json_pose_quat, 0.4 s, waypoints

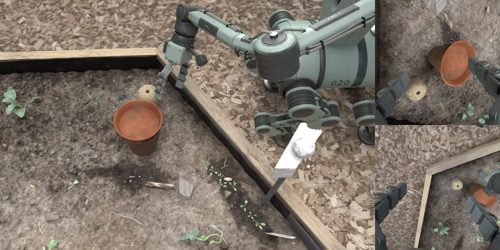R 611 -58 418, 0 0 -100, 0 100 0, 116. L 624 201 191, 28 42 -86, 48 71 51, 116. Camera 594 898 1105, -2 -54 -84, -100 4 0
{"right": {"position": [0.611, -0.058, 0.418], "rotation": [0.001, 0.000, 1.000, 0.000], "gripper": 0.116}, "left": {"position": [0.624, 0.201, 0.191], "rotation": [0.075, 0.280, 0.923, 0.253], "gripper": 0.116}}

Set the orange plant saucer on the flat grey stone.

{"right": {"position": [0.611, -0.058, 0.419]}, "left": {"position": [0.647, 0.177, 0.189], "rotation": [0.108, 0.323, 0.892, 0.299]}}
